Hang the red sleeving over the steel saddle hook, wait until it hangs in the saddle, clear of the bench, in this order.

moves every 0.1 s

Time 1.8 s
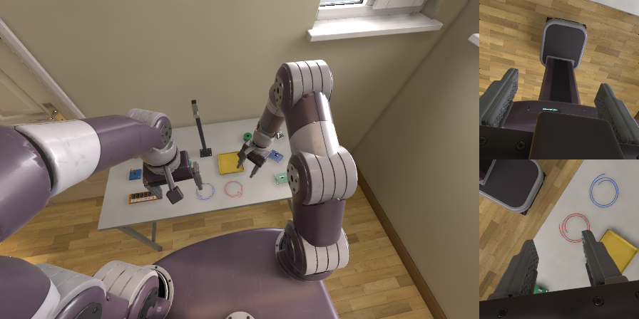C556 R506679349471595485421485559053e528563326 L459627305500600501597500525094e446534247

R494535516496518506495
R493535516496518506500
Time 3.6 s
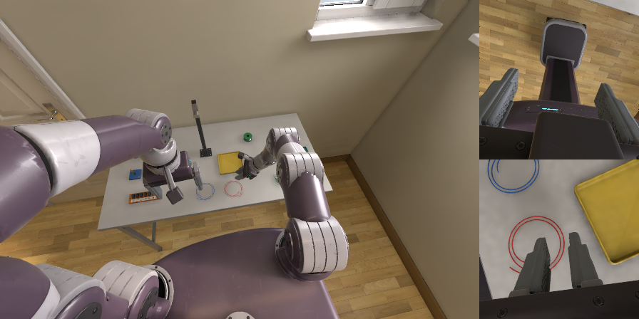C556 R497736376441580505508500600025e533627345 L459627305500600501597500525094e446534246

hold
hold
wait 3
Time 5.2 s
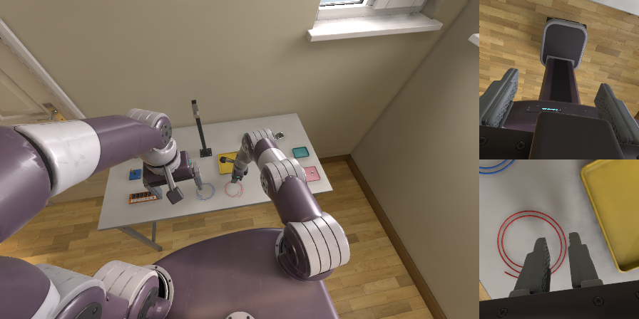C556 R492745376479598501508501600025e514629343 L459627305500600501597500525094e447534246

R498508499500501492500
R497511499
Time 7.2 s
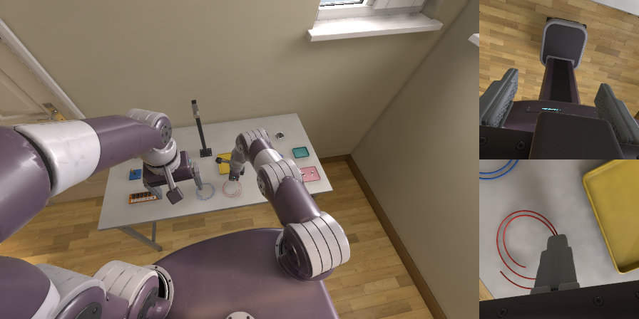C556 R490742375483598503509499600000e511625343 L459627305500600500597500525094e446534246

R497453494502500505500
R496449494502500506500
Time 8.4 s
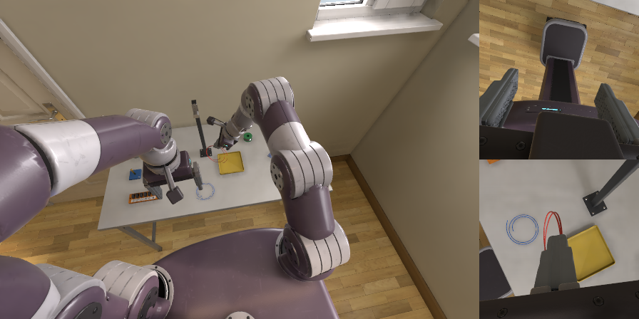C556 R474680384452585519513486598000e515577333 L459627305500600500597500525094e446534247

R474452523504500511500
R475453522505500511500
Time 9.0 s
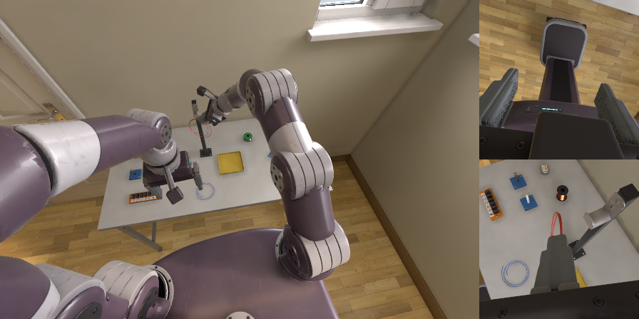C556 R460655398436572526517480597000e515571331 L459627305500600501597500525094e447534246

R493485507502500504500
R496491503
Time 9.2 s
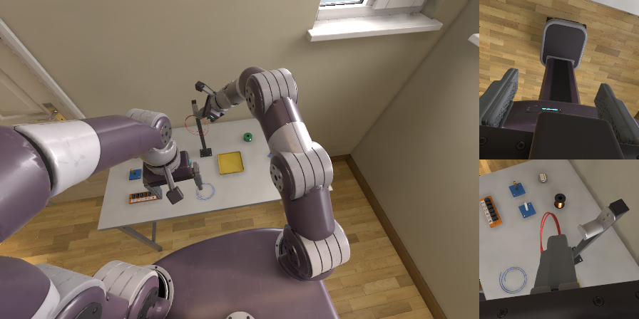C556 R458652399434570527518479596000e515571331 L459627305500600501597500525094e447534246

hold
hold
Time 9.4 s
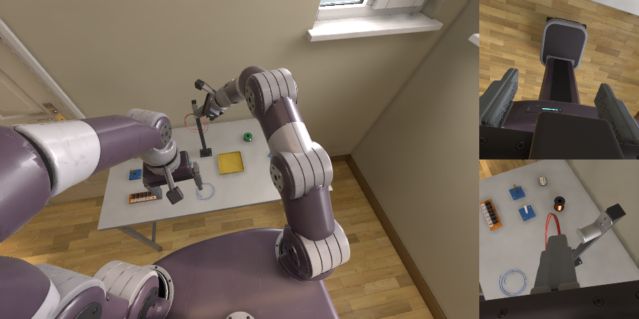C556 R458651400434570527518479596000e515571331 L459627305500600501597500525094e447534246

hold
hold
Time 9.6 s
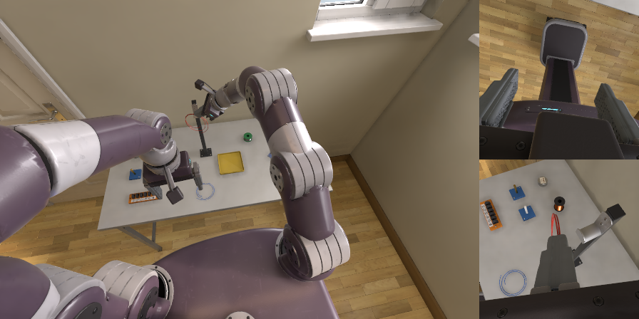C556 R458651400434570527518479596000e515571331 L459627305500600501597500525094e446534246

hold
R501500498
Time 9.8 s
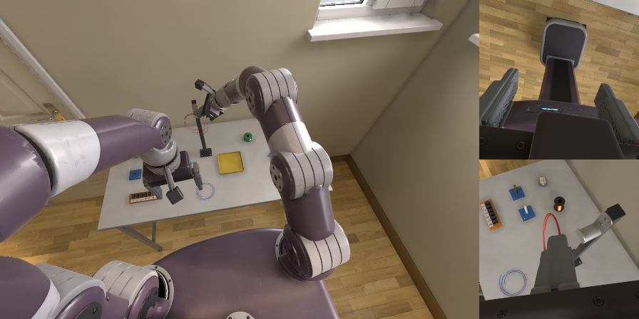C556 R458651400434570527518479596000e515571331 L459627305500600501597500525094e447534246

hold
hold
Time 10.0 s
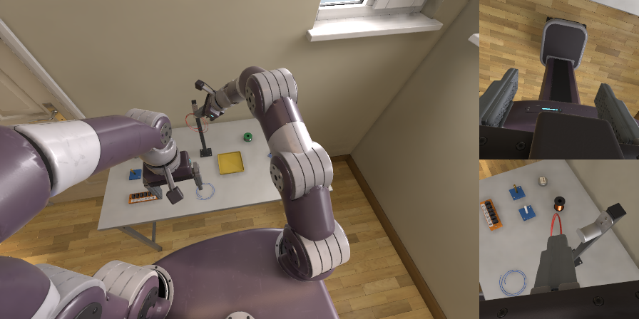C556 R458651400434570527518479596000e515571331 L459627305500600500597500525094e447534246

R501499499
hold
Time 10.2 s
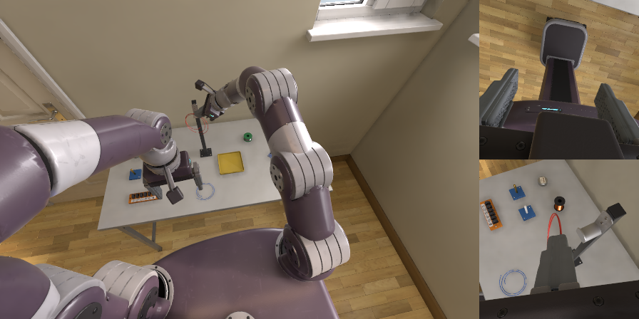C556 R458651400434570527518479596000e515571331 L459627305500600501597500525094e446534246

hold
hold
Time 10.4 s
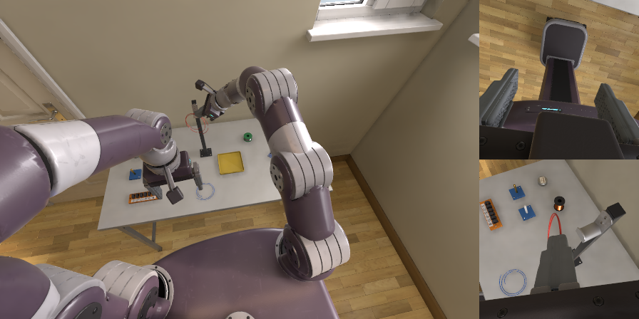C556 R458651400434570527518479596000e515571331 L459627305500600501597500525094e447534246

hold
hold
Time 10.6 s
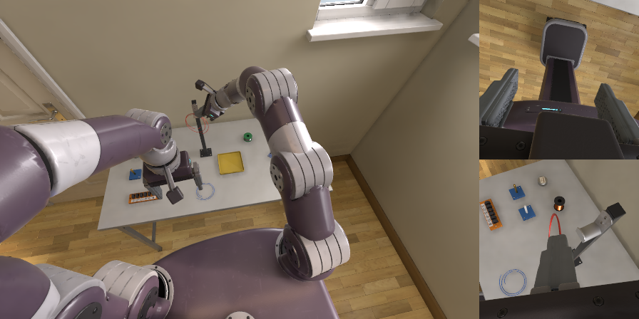C556 R458651400434570527518479596000e515571331 L459627305500600501597500525094e447534246

hold
hold
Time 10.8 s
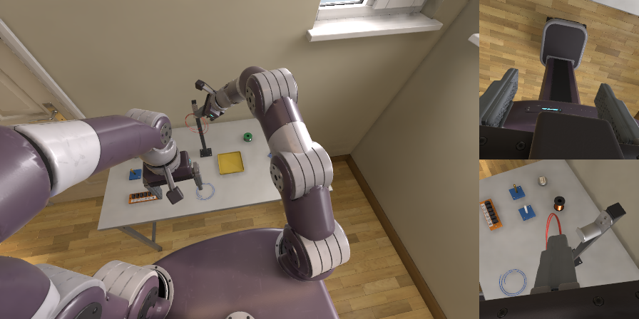C556 R458651400434570527518479596000e515571331 L459627305500600501597500525094e447534246

R500499503
R499500508
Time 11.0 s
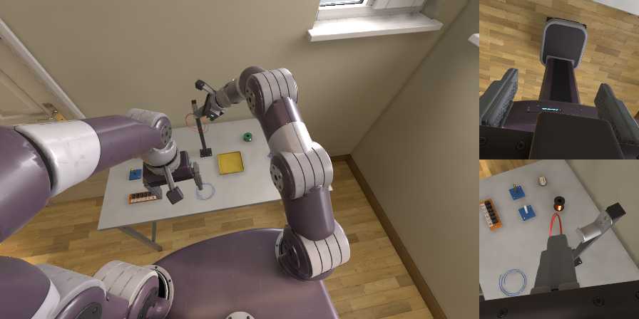C556 R458651400434570527518479596000e515572331 L459627305500600501597500525094e446534247

R499500516
R498501522
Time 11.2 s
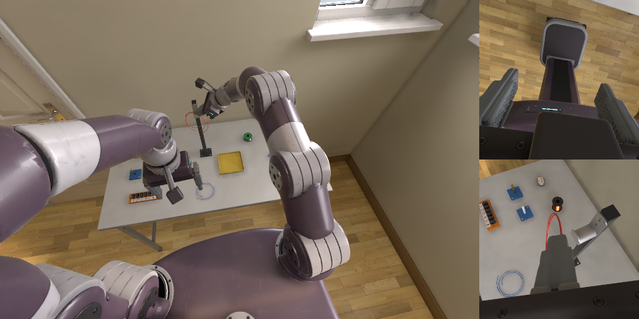C556 R458651404434570527518479596000e515574333 L459627305500600501597500525094e447534247

R498501526
R498502527
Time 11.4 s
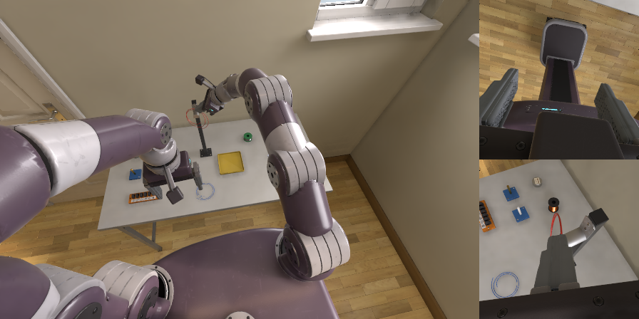C556 R457652409434570527518480596000e515579336 L459627305500600501597500525094e447534246

R499504525
R499508520
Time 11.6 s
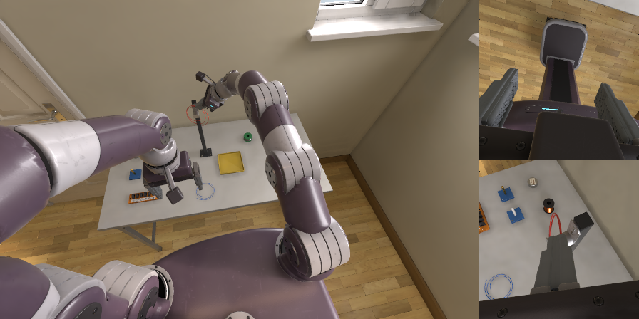C556 R457653415434570527518480596000e514585339 L459627305500600501597500525094e447534246

R501512512
R503516506
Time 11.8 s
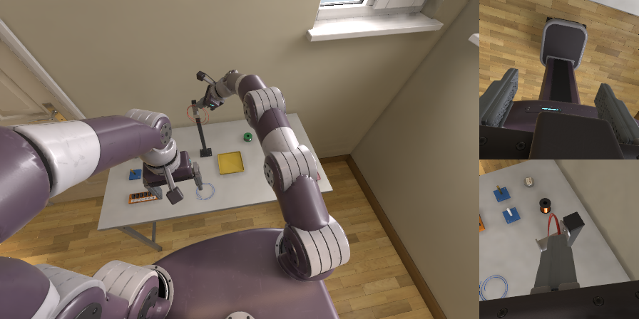C556 R457655418434570527518480596000e514590341 L459627305500600501597500525094e447534246

R503518502
R503519500
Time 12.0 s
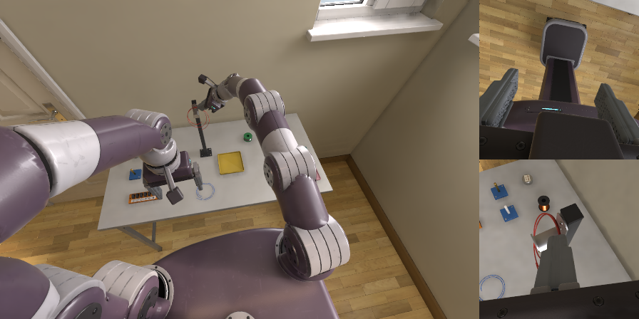C556 R457659419434570527518480596000e514593342 L459627305500600501597500525094e446534246

R503516500
R503512499
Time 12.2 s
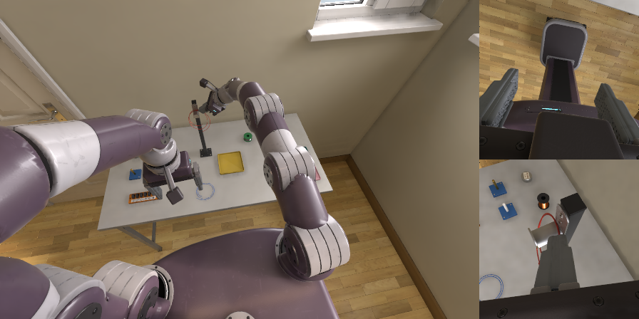C556 R458663419434570527518480596000e515595343 L459627305500600501597500525094e446534246

R502505499
R501501499
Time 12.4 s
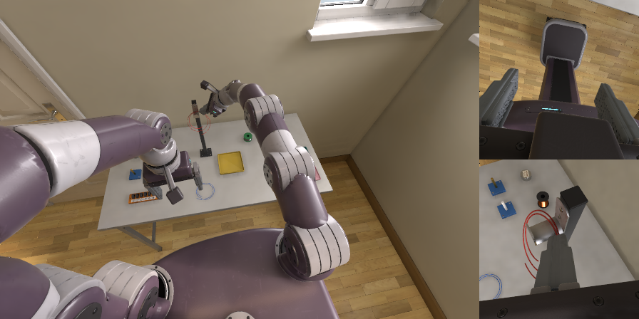C556 R458665419434570527518479596000e515596343 L459627305500600501597500525094e446534246

hold
hold
